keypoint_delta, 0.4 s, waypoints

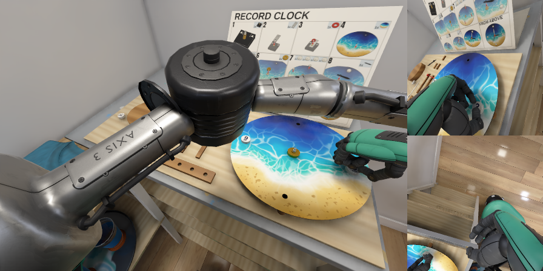R 408 253 -7, -61 40 68, 28 92 -29, 14, tips 15 32 125, 21 62 126, 4 62 126, -12 61 122, -28 64 109. L 290 330 196, 0 100 0, 42 0 -91, 2, tips 18 -35 107, 18 -59 108, 6 -44 74, -10 -40 66, -21 -39 60. Base. Head 23 32. Camera 369, -7 71 70, 100 10 0

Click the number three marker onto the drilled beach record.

R500500500499496501501504499t500500500i500501500m500500500r500500500l500500500 L500506500499500504502500496t500496498i501503499m500500498r500500498l500500498 B500500500
